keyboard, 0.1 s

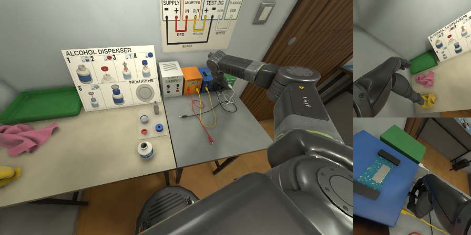R 251 480 596, -23 97 6, 96 22 15, 0, tips 17 36 105, 19 56 107, 7 45 62, -10 43 56, -22 42 51. L -525 35 164, 0 100 0, 40 0 -92, 96, tips 15 12 123, 21 -106 124, 4 -106 125, -13 -107 122, -28 -104 102. Base. Head -24 48. Camera 515, 2 79 62, 100 -3 0

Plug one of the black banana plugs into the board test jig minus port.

R> a1 w2 thumb 0 -1 1 index 0 0 -1
